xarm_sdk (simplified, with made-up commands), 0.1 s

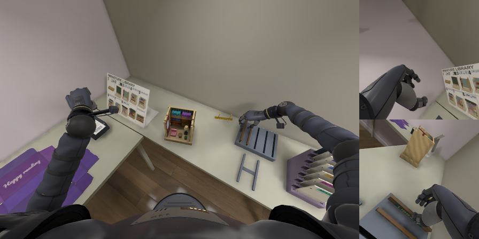R 556 -415 100, 0 2 -100, 37 93 2, 24, tips 15 27 125, 21 66 125, 4 67 125, -13 67 122, -27 69 109. L 529 398 350, 62 35 -70, -61 -35 -71, 28, tips 14 -18 124, 15 -76 126, 6 -44 74, -10 -40 66, -21 -39 60. Base. Head 0 52. Camera 126 0 723, 61 0 -79, 0 -100 0
right.set_servo_cartesian([555.6, -415.1, 99.7, 179.0, -0.1, 158.1])
right.set_gripper_position(212)
right.move_thumb(15.0, 27.4, 124.5)
right.move_index(21.1, 66.1, 125.1)
right.move_middle(4.4, 66.6, 124.8)
right.move_ring(-12.5, 67.1, 121.8)
right.move_little(-27.4, 69.3, 109.1)
left.set_servo_cartesian([529.2, 398.1, 350.1, -134.8, 0.1, -60.4])
left.set_gripper_position(244)
left.move_thumb(14.4, -17.6, 124.4)
left.move_index(14.9, -76.4, 125.7)
left.move_middle(6.3, -43.8, 73.8)
left.move_ring(-9.9, -40.3, 65.9)
left.move_little(-21.2, -38.8, 59.9)
base.move(0.0, 0.0, 0.0)
head.move(0.1, 52.1)

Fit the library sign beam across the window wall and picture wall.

right.set_servo_cartesian([557.5, -421.8, 93.4, 179.4, 0.2, 158.2])
right.move_thumb(15.2, 27.0, 123.8)
right.move_index(21.1, 66.4, 125.1)
right.move_middle(4.4, 66.4, 124.7)
right.move_little(-27.3, 69.2, 109.1)
left.set_servo_cartesian([528.7, 398.5, 350.3, -134.7, 0.1, -60.4])
left.set_gripper_position(242)
left.move_thumb(14.5, -17.6, 124.4)
left.move_index(15.3, -75.9, 125.7)
left.move_middle(6.3, -44.0, 73.5)
left.move_ring(-9.9, -40.4, 65.9)
left.move_little(-20.9, -38.7, 59.9)
